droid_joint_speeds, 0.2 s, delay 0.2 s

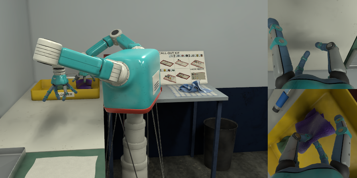R joints 105 70 -118 102 -103 68 117, 518 -428 82, 23 -41 -88, -43 77 -47, 4, tips 0 -11 121, 76 0 122, 0 7 119, -85 0 118. L joints 106 81 -92 136 -73 76 -133, 325 256 160, 0 0 -100, -90 43 0, 25, tips 0 19 123, 95 0 110, 0 -19 123, -96 0 109. Torso joints 380. Base. Camera -384 1455 573, 25 -93 -26, -97 -26 0

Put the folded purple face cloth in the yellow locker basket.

[0.01, 0.01, 0.00, 0.01, 0.01, 0.01, -0.01, 1.00, 0.000, 0.000, 0.000, 0.000, 0.000, 0.000, 0.000, 0.000, 0.000, 0.000, 0.000, 0.000, 0.00, 0.00, 0.00, 0.00, 0.00, 0.00, 0.00, 0.80, 0.000, 0.000, 0.000, 0.000, 0.000, 0.000, 0.000, 0.000, 0.000, 0.000, 0.000, 0.000, 0.000, 0.000, 0.000, 0.00]
